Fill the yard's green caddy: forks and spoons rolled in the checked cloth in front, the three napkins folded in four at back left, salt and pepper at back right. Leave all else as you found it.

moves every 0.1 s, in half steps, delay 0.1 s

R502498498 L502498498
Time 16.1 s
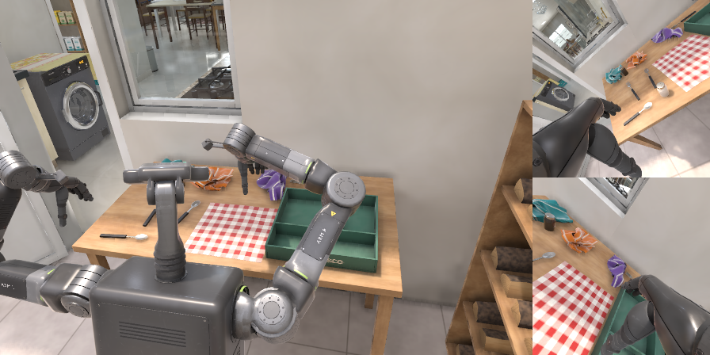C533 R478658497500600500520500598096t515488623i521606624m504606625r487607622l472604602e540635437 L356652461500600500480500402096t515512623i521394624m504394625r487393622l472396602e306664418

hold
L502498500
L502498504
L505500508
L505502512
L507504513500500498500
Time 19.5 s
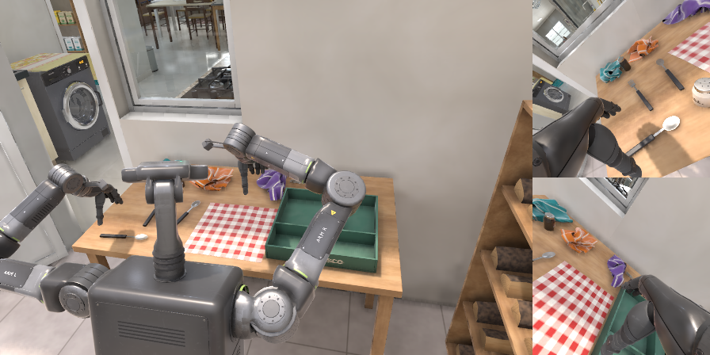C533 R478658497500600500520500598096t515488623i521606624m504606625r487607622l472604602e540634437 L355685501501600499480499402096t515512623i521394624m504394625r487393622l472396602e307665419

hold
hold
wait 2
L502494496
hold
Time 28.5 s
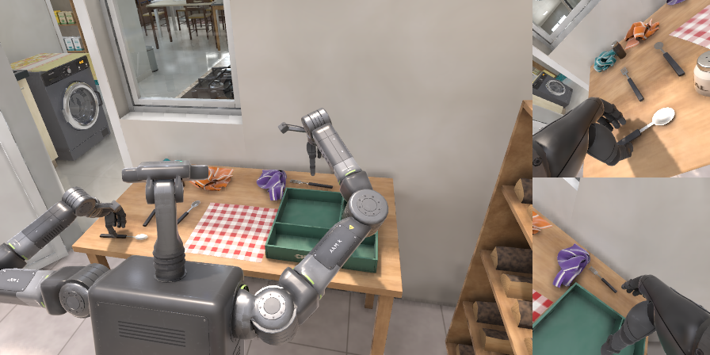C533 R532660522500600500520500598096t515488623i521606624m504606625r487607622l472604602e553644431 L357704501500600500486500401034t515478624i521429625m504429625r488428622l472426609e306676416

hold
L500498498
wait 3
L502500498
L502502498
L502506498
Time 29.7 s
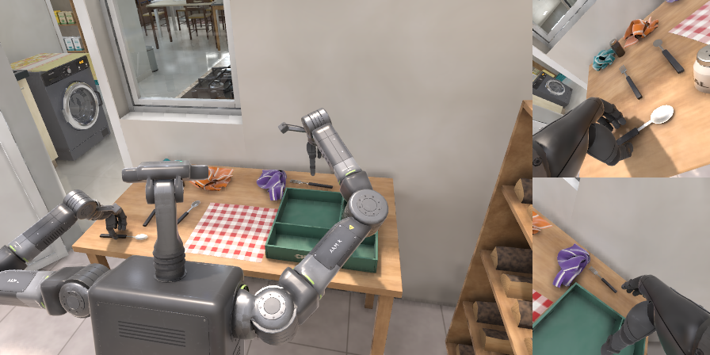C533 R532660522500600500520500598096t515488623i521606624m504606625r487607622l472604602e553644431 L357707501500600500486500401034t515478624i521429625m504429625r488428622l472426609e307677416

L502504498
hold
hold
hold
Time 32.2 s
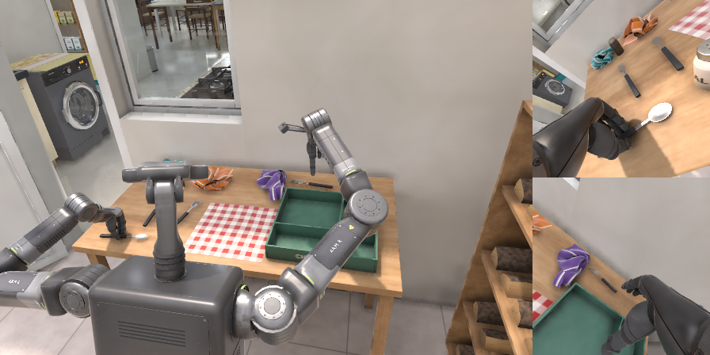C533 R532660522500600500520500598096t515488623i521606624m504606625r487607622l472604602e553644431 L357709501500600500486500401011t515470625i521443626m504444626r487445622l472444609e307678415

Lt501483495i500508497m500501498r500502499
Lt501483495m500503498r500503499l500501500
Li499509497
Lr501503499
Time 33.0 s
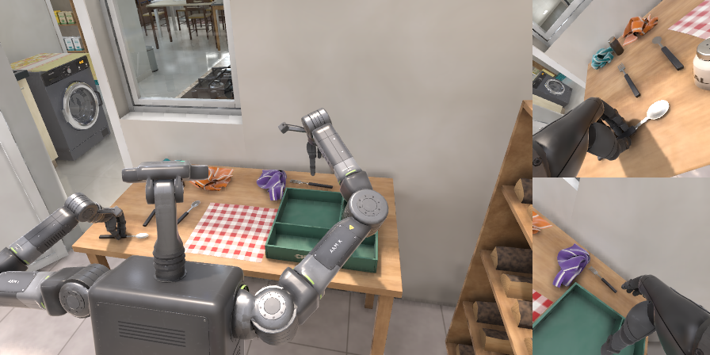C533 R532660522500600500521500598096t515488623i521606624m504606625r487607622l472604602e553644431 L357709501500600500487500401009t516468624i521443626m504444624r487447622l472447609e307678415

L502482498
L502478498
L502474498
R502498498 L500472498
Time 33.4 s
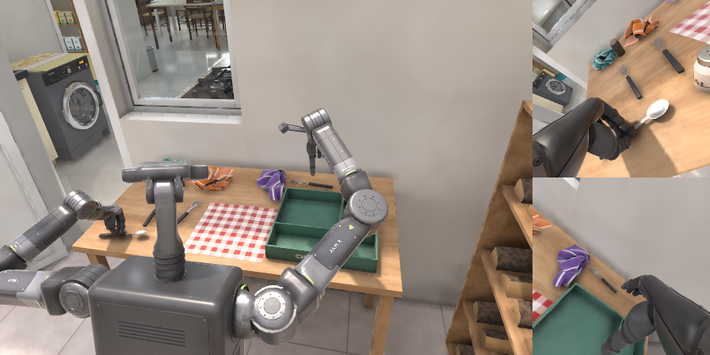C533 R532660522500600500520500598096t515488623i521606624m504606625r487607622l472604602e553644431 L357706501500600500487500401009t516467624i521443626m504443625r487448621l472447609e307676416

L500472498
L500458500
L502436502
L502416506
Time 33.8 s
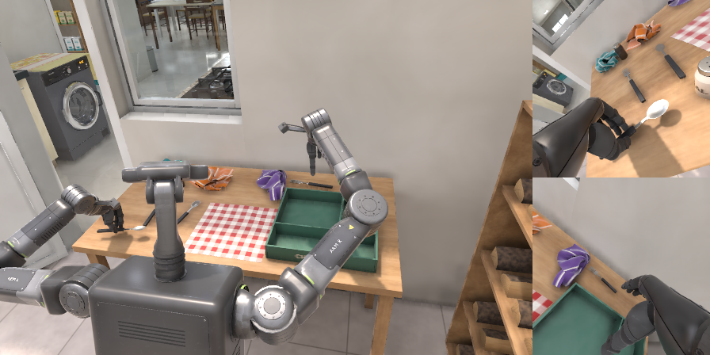C533 R532660522500600500521500598096t515488623i521606624m504606625r487607622l472604602e552644431 L357698501500600500487500401009t516467624i521443626m504443625r487448621l472447609e306672418

L502414506
L502422506
L504430504
L502442502
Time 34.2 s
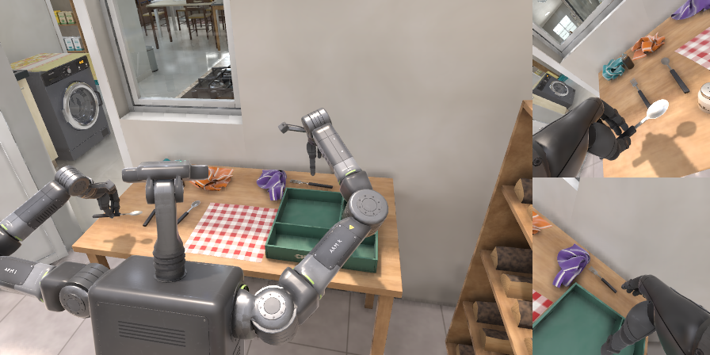C533 R532660522500600500520500598096t515488623i521606624m504606625r487607622l472604602e552644431 L358683503500600500487500401009t516467624i521443626m504443625r487448621l472447609e307661420

L502452502
L502468500
L502482500
hold
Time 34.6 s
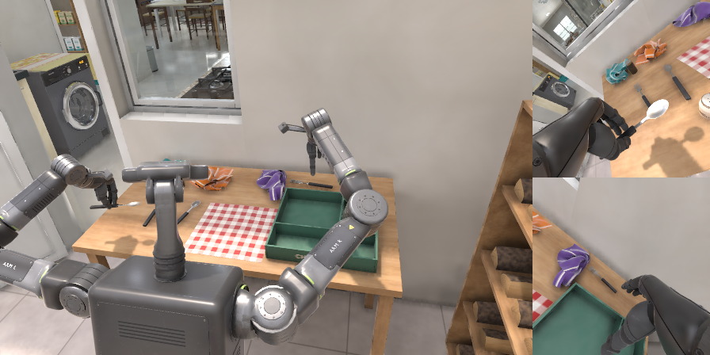C533 R532660522500600500520500598096t515488623i521606624m504606625r487607622l472604602e552644431 L358677503500600500487500401009t516467624i521443626m504443625r487448621l472447609e308655421

hold
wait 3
Le501508508
hold
Le499514510
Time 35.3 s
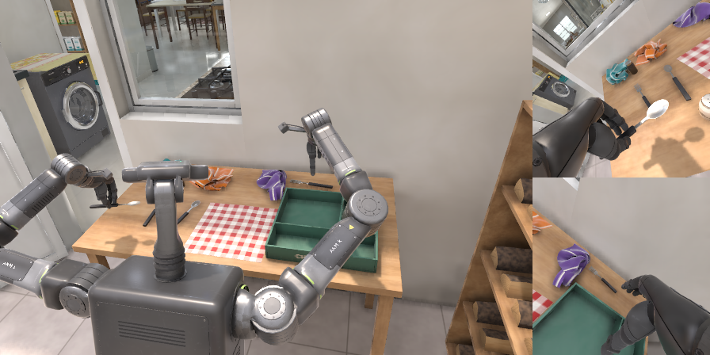C533 R532660522500600500520500598096t515488623i521606624m504606625r487607622l472604602e553644431 L358677503500600500487500401009t516467624i521443626m504443625r487448621l472447609e308656422

hold
hold
Le499506506
hold
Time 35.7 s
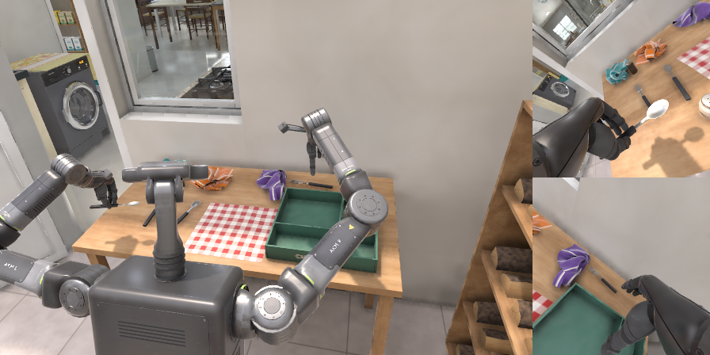C533 R532660522500600500520500598096t515488623i521606624m504606625r487607622l472604602e553644431 L358677503500600500487500401009t516467624i521443626m504443625r487448621l472447609e308658423

Le499508508
Lt500485495i499511496
Le501508506
hold
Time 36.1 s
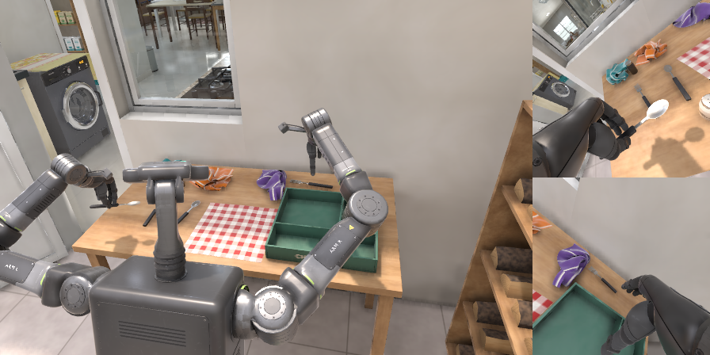C533 R532660522500600500521500598096t515488623i521606624m504606625r487607622l472604602e553645431 L358677503500600500487500401009t515467624i521443626m504443625r487448621l472447609e308659423

hold
Le500496502
Le500496500
hold
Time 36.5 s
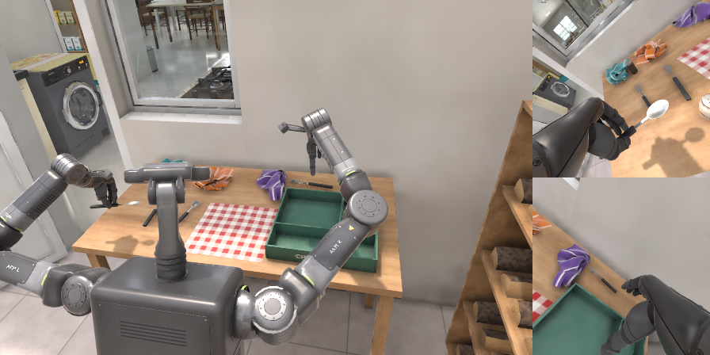C533 R532660522500600500520500598096t515488623i521606624m504606625r487607622l472604602e553645431 L358677503500600500487500401009t515467624i521443626m504443625r487448621l472447609e308660423

hold
hold
hold
hold
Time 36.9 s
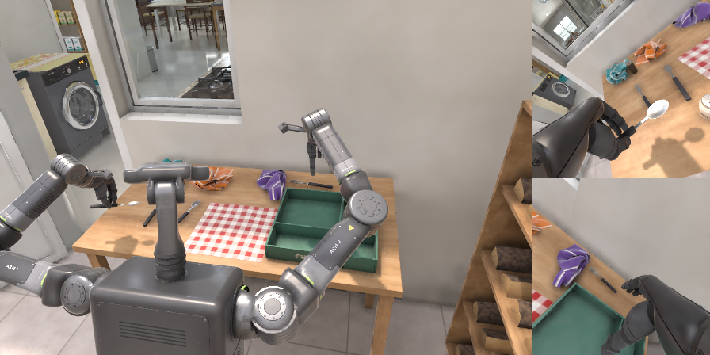C533 R532660522500600500521500598096t515488623i521606624m504606625r487607622l472604602e553645431 L358677503500600500487500401009t515467624i521443626m504443625r487448621l472447609e308660423

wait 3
Le502490496
hold
Le501488494
Le501488494
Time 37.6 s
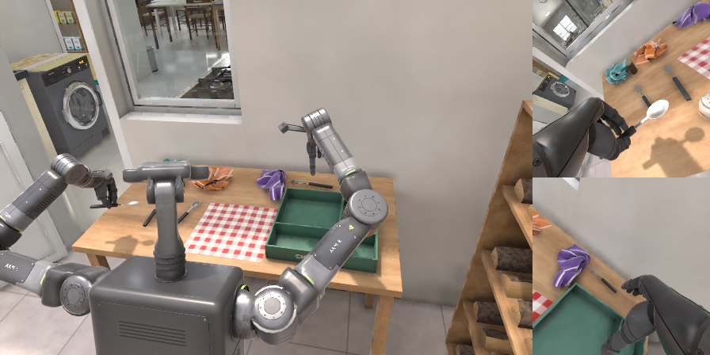C533 R532660522500600500520500598096t515488623i521606624m504606625r487607622l472604602e553644431 L358677503500600500487500401009t515467624i521443626m504443625r487448621l472447609e308659423

Le501482492
Le501476490
Le501476490
Le501474488
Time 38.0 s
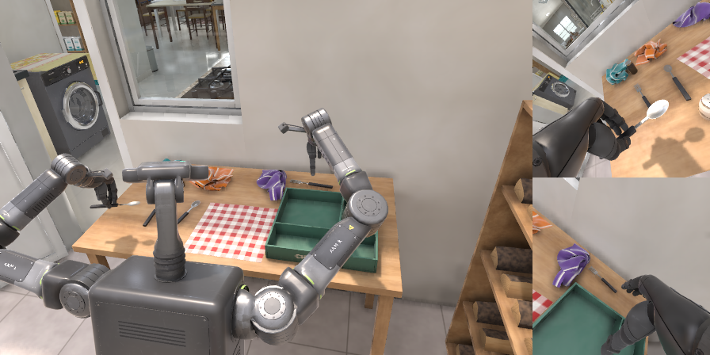C533 R532660522500600500521500598096t515488623i521606624m504606625r487607622l472604602e553645431 L358677503500600500487500401009t515467624i521443626m504443625r487448621l472447609e308655421

Le501470486
Le503462484
Le504454482
Le508446479
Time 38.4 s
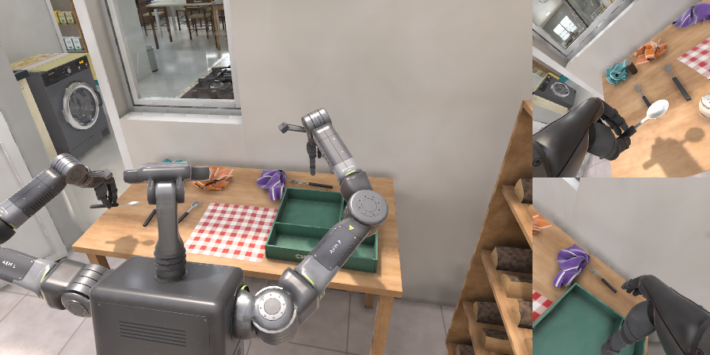C533 R532660522500600500520500598096t515488623i521606624m504606625r487607622l472604602e553645431 L358677503500600500487500401009t515467624i521443626m504443625r487448621l472447609e308649418

L500500498e510446477
L500512496e505472486
L499526494e498506494
L497542490
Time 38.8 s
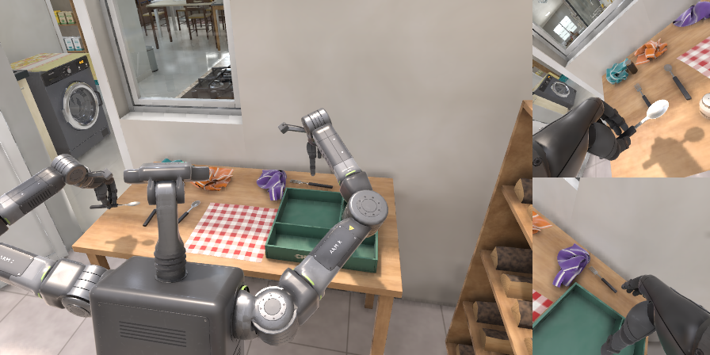C533 R532660522500600500521500598096t515488623i521606624m504606625r487607622l472604602e553645431 L358678503500600500487500401009t515467624i521443626m504443625r487448621l472447609e309643415

L495554490
L497566488
L499574486
L499582484
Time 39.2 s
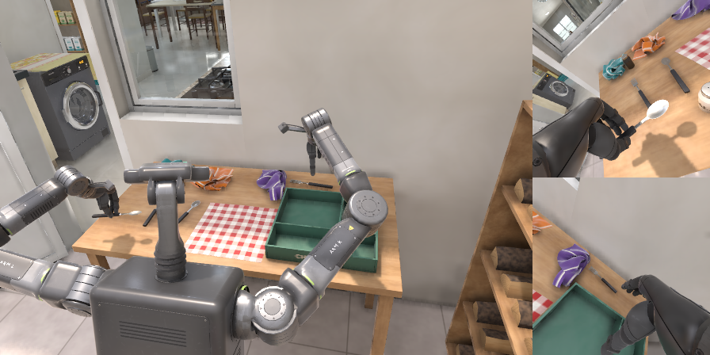C533 R532660522500600500520500598096t515488623i521606624m504606625r487607622l472604602e553645431 L357690502501600500487500401009t515467624i521443626m504443625r487448621l472447609e307652414

L499580490
L507552517500502502500
L514522547
L520502569500504500500e521680601
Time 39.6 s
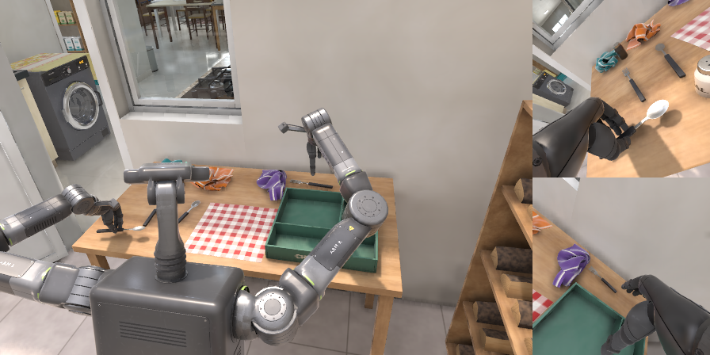C533 R532660522500600500521500598096t515488623i521606624m504606625r487607622l472604602e553645431 L358703503500600500486500401009t515467624i521443626m504443625r487448621l472447609e307660418

L531500578e548676614
L551492582502506500500e573630624
L569492576500506502500
L580490568500506502500
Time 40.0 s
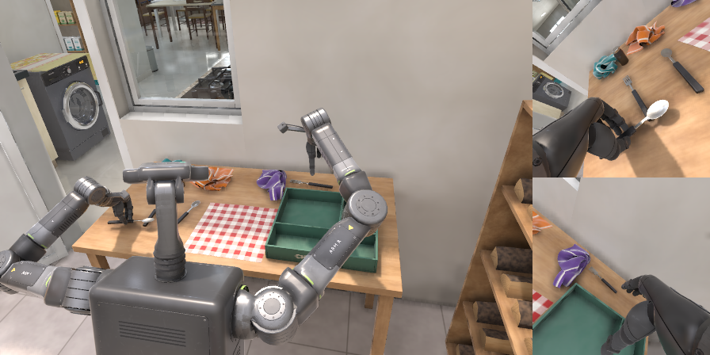C533 R532660522500600500520500598096t515488623i521606624m504606625r487607622l472604602e553645431 L364703518501600500484500401009t515467624i521443626m504443625r487448621l472447609e317687439

L591488551502506502500
L595490536502506500500
L598490522502506500500
L601490512
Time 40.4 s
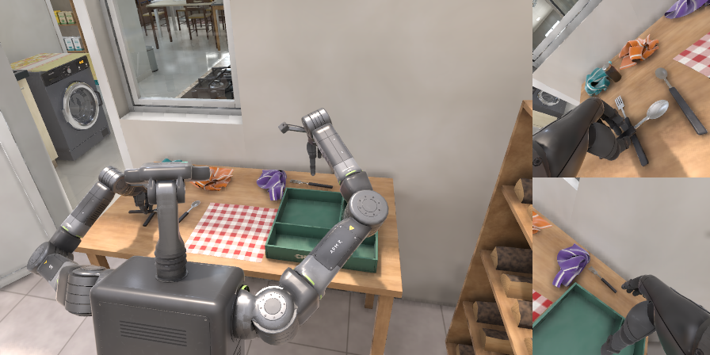C533 R532660522500600500520500598096t515488623i521606624m504606625r487607622l472604602e553645431 L381702528500600499480499402009t515467624i521443626m504443625r487448621l472447609e332693455

L598492502502504500500
L598492496502506500500
L593494490
L591492488500504500500
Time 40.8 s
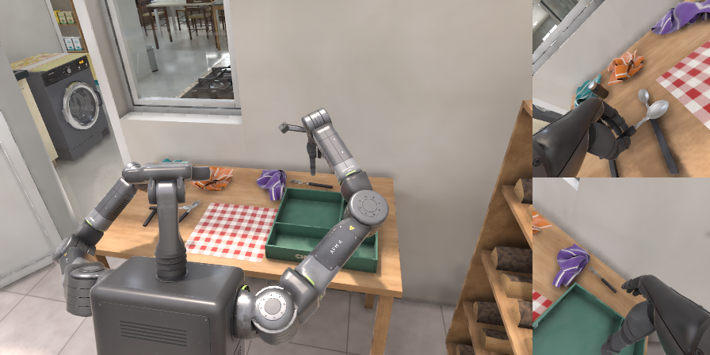C533 R532660522500600500521500598096t515488623i521606624m504606625r487607622l472604602e553645431 L398701529500600500477500403009t515467624i521443626m504443625r487448621l472447609e341694462

L589494486500504500500
L585494485500506500500
L581496483
L577496483500504500500
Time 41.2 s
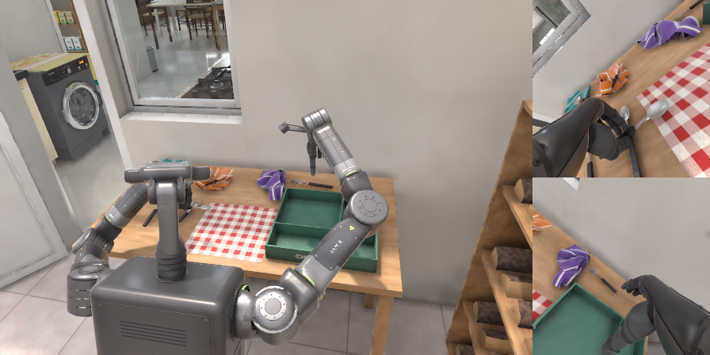C533 R532660522500600500521500598096t515488623i521606624m504606625r487607622l472604602e553645431 L415700527500600500474500403009t515467624i521443626m504443625r487448621l472447609e352695469

L575496484500504500500
L573494484500504500500e552492520
L569496482500504500500t500486496
L565496484
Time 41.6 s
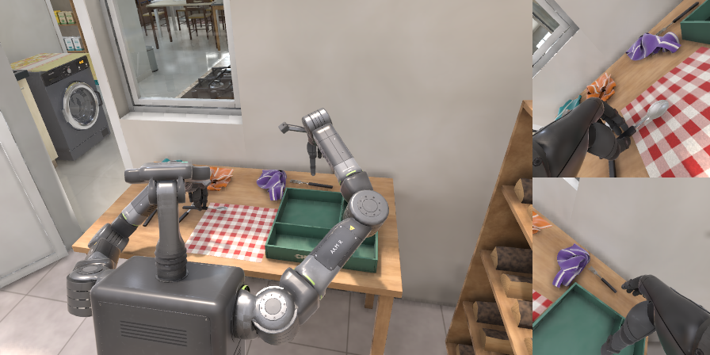C533 R532660522500600500520500598096t515488623i521606624m504606625r487607622l472604602e553645431 L432700524500600500471500404009t515467624i521443626m504443625r487448621l472447609e365693474

L561498485500504498500
L559496485
L553496485500504500500
L549496486
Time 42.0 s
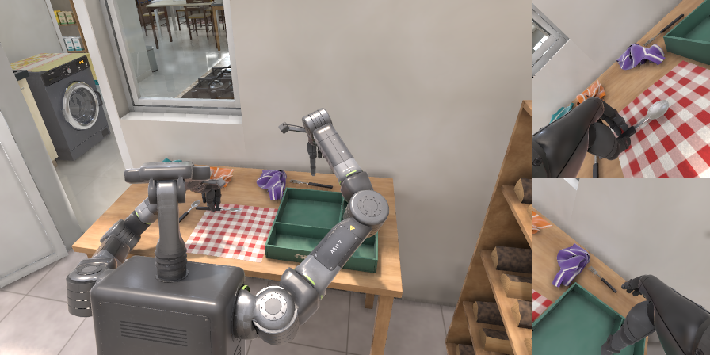C533 R532660522500600500520500598096t515488623i521606624m504606625r487607622l472604602e553645431 L444700521500600500469500405009t515467624i521443626m504443625r487448621l472447609e374693476

L545498488502502500500
L543498488
L539498489500502498500
L533496489500502500500
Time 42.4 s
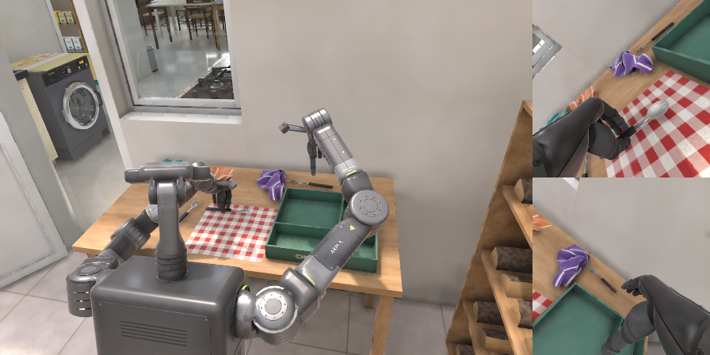C533 R532660522500600500520500598096t515488623i521606624m504606625r487607622l472604602e553645431 L452700519500600500468500405009t515467624i521443626m504443625r487448621l472447609e379693477

L529498491500502500500
L523498492
L514498495
hold
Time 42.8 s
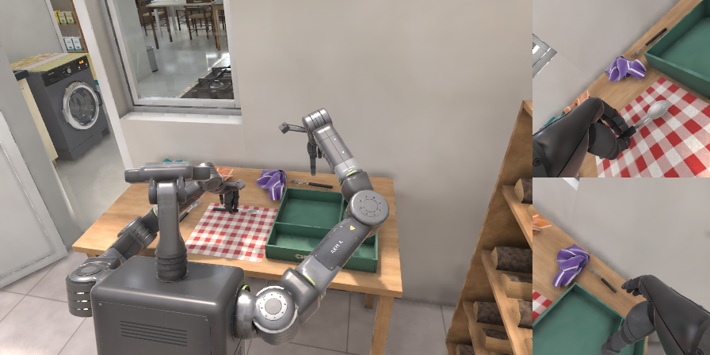C533 R532660522500600500520500598096t515488623i521606624m504606625r487607622l472604602e553645431 L459700518500600500467500406009t515467624i521443626m504443625r487448621l472447609e385692477

hold
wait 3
L496498498
hold
hold
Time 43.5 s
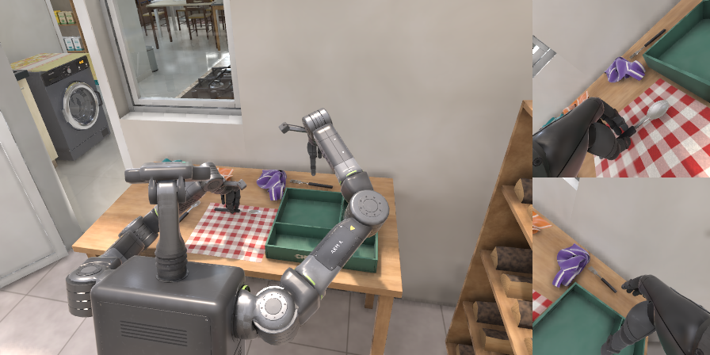C533 R532660522500600500520500598096t515488623i521606624m504606625r487607622l472604602e553645431 L459700518500600500467500406009t515467624i521443626m504443625r487448621l472447609e385692477

hold
L498498500500502500500e492490503
Le479470508
Le465446513
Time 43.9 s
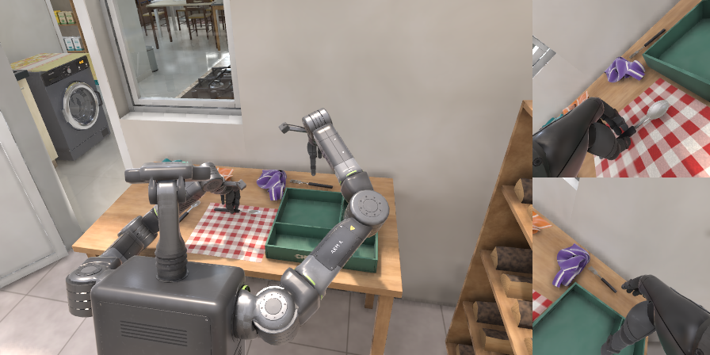C533 R532660522500600500520500598096t515488623i521606624m504606625r487607622l472604602e553645431 L459700518500600500466500406009t515467624i521443626m504443625r487448621l472447609e383690478

L498496498e461434513
Le463428511
Le469426509
Le472424504
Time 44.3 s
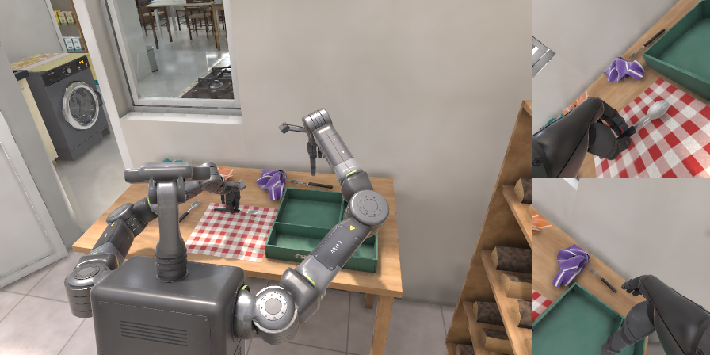C533 R532660522500600500520500598096t515488623i521606624m504606625r487607622l472604602e553645431 L459700518500600500466500406009t515467624i521443626m504443625r487448621l472447609e378680480

Le478424502
Le482422498
Le488422495
Le491424493
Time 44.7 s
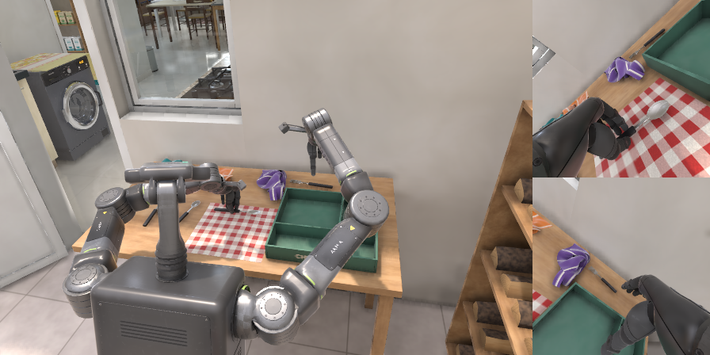C533 R532660522500600500520500598096t515488623i521606624m504606625r487607622l472604602e553645431 L459700518500600500466500406009t515467624i521443626m504443625r487448621l472447609e373665480

Le498448494
hold
hold
hold
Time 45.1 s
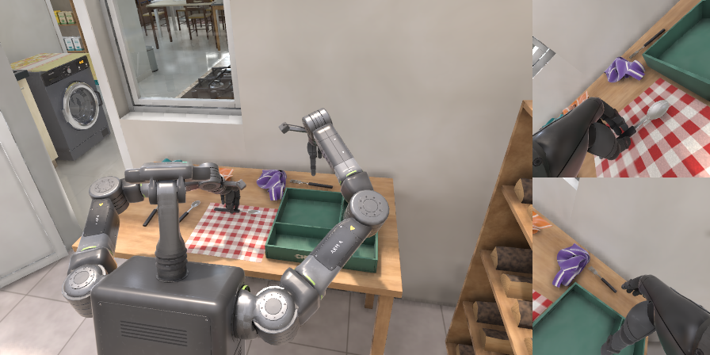C533 R532660522500600500520500598096t515488623i521606624m504606625r487607622l472604602e553645431 L458700518500600500466500406009t515467624i521443626m504443625r487448621l472447609e372654479

L498498498
hold
L498500498
L498506500
L496514502
L496522504
L496524504
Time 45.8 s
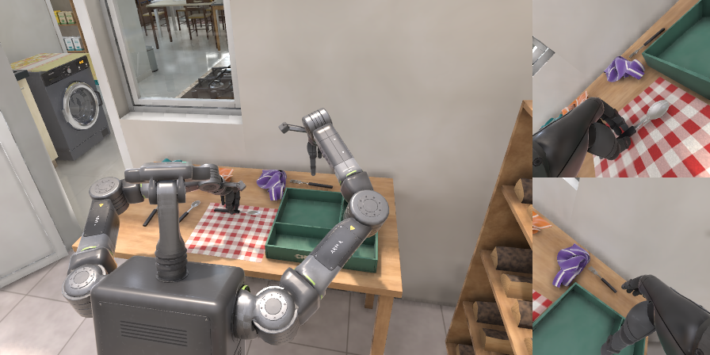C533 R532660522500600500520500598096t515488623i521606624m504606625r487607622l472604602e553645431 L458701518500600500466500406009t515467624i521443626m504443625r487448621l472447609e371655479

L497526506
L497522506
L496520504
L498512502
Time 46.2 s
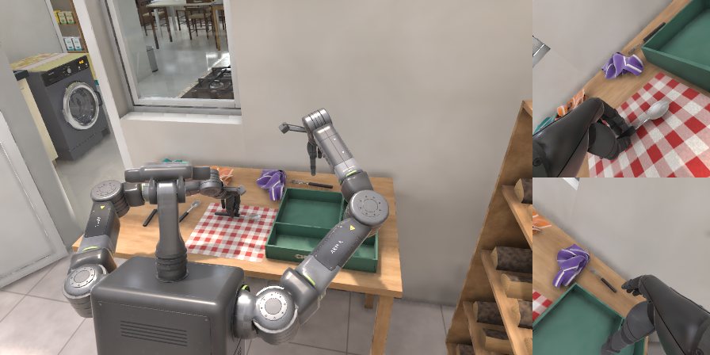C533 R532660522500600500520500598096t515488623i521606624m504606625r487607622l472604602e553645431 L458707520500600500466500406009t515467624i521443626m504443625r487448621l472447609e371658479

hold
hold
hold
Lt500492498i500506498m500501500r501500500
Lt501500500i500501500m500501500r500501500
